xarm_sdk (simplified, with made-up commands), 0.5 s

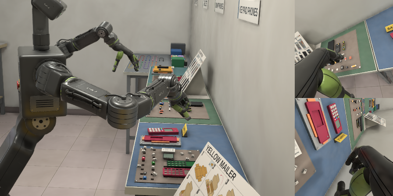R 569 -205 1027, 60 -15 -78, 14 99 -8, 26, tips 16 19 106, 16 75 108, 6 44 75, -10 40 66, -22 39 60. L 448 305 1144, 0 0 -100, -100 0 0, 96, tips 15 12 123, 21 -106 124, 4 -106 125, -13 -107 122, -28 -104 102. Base. Camera -83 -1639 1505, 31 92 -24, 95 -31 3
right.set_servo_cartesian([569.2, -204.8, 1026.9, -174.4, 38.0, 175.4])
right.set_gripper_position(228)
right.move_thumb(16.3, 18.7, 106.1)
right.move_index(16.2, 75.0, 107.7)
right.move_middle(5.9, 44.0, 74.5)
right.move_ring(-10.1, 39.9, 65.8)
right.move_little(-21.6, 38.9, 59.6)
left.set_servo_cartesian([447.7, 304.7, 1144.2, 179.9, 0.1, -90.0])
left.set_gripper_position(850)
left.move_thumb(15.0, 12.0, 123.1)
left.move_index(21.1, -105.6, 124.2)
left.move_middle(4.0, -106.2, 125.3)
left.move_ring(-12.6, -106.9, 121.5)
left.move_little(-28.2, -104.4, 102.2)
base.move(0.0, 0.0, 0.0)

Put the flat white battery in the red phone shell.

right.set_servo_cartesian([515.6, -201.2, 1015.5, -179.6, 8.8, 160.7])
right.set_gripper_position(231)
right.move_thumb(16.2, 18.2, 106.3)
right.move_index(16.4, 74.9, 108.4)
right.move_middle(6.0, 44.0, 74.6)
right.move_little(-21.4, 38.9, 60.3)
left.set_servo_cartesian([447.7, 305.0, 1144.4, 180.0, 0.1, -90.0])
base.move(-0.1, 0.0, 0.0)
